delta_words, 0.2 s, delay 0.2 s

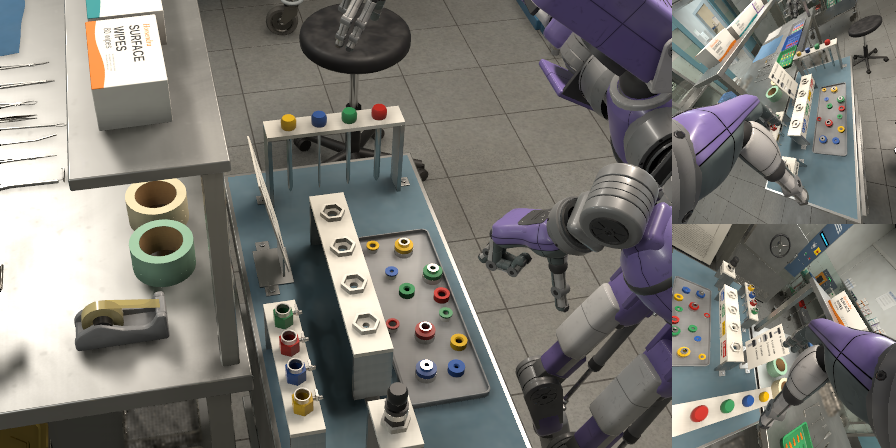R 48 900 1456, -27 96 2, -43 -11 -90, 96, tips 15 -12 123, 24 105 124, 6 106 125, -10 40 66. L 237 905 887, 0 100 1, 73 0 -69, 72, tips 15 12 123, 16 -105 124, 6 -44 75, -10 -41 66. Base. Camera 1268, 0 68 74, 100 -1 0

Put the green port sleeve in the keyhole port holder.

R right 53 down 5 away 30 ccw 2 tipright 13t500500500i500500500m499500500r500500501 L right 0 open 1t500500500i500500500m500500500r500500500 B500500500
